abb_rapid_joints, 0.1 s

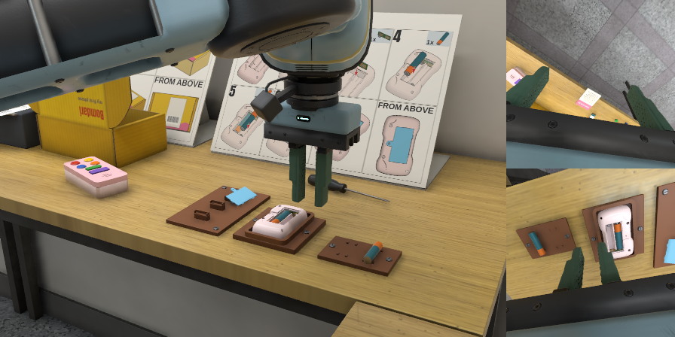R joints 4 108 13 85 107 -75 24, 453 -601 867, 0 0 -100, 42 91 0, 21. L joints 150 9 -86 89 -62 98 -97, 432 -22 1072, 0 0 -100, 0 100 0, 110. Torso joints 332. Camera -213 -596 1145, 93 10 -34, 10 -100 -1
T_ROB_R: MoveAbsJ [3.7,107.5,12.9,84.9,107.4,-75.3,23.9], vmax, fine, tool0;
T_ROB_R: g_MoveTo 21.1;
T_ROB_L: MoveAbsJ [150.3,9.1,-86.1,89.3,-62.0,98.0,-96.8], vmax, fine, tool0;
T_ROB_L: g_MoveTo 110.0;
Set_torso [331.8];

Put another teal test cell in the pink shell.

T_ROB_R: MoveAbsJ [10.7,102.5,9.2,81.9,103.4,-79.6,18.8], vmax, fine, tool0;
T_ROB_R: g_MoveTo 23.0;
